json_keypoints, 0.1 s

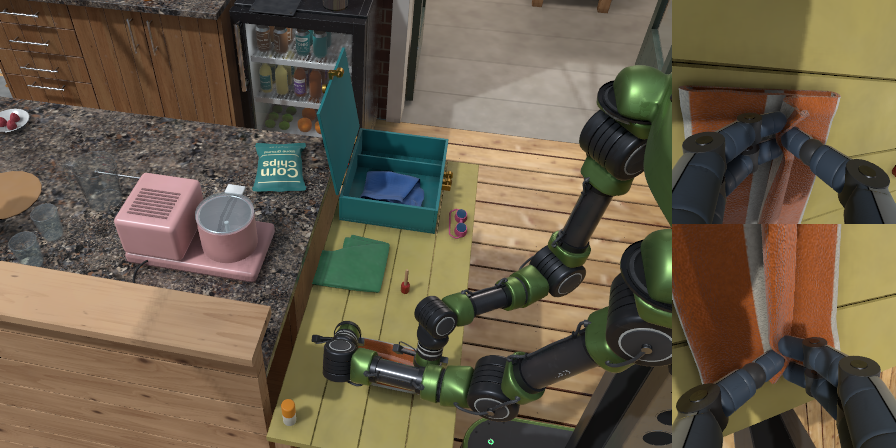R 401 2 39, 0 -36 -93, -4 -93 36, 0, tips 0 -9 145, 12 4 146, -12 5 147. L 597 -11 39, 0 -37 -93, 3 -93 37, 0, tips 0 6 144, 12 -7 146, -12 -7 145. Base. Camera 438 921 1472, 14 -68 -72, -98 -20 -1
{"right": {"points": [401.2, 45.8, 150.4, 401.4, 11.4, 35.1, 400.6, -7.2, 42.3], "thumb": [0.0, -8.7, 145.0], "index": [11.5, 4.4, 146.2], "middle": [-11.5, 5.2, 146.7]}, "left": {"points": [597.1, 33.1, 150.4, 597.3, -20.7, 42.6, 596.8, -2.1, 35.2], "thumb": [0.0, 6.0, 143.7], "index": [11.5, -6.6, 145.8], "middle": [-11.5, -7.3, 145.5]}, "base": [0.0, 0.0, 0.000]}

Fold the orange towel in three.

{"right": {"points": [401.0, 52.2, 150.5, 400.7, 19.6, 34.6, 400.0, 0.9, 41.6], "thumb": [0.0, 19.4, 128.2], "index": [11.5, -16.6, 134.9], "middle": [-11.5, -17.3, 134.2]}, "left": {"points": [596.3, 42.7, 149.3, 596.6, -11.7, 41.8, 596.0, 6.8, 34.3], "thumb": [0.0, -18.8, 128.4], "index": [11.5, 14.5, 134.6], "middle": [-11.5, 11.8, 135.5]}, "base": [0.2, 0.0, 0.000]}
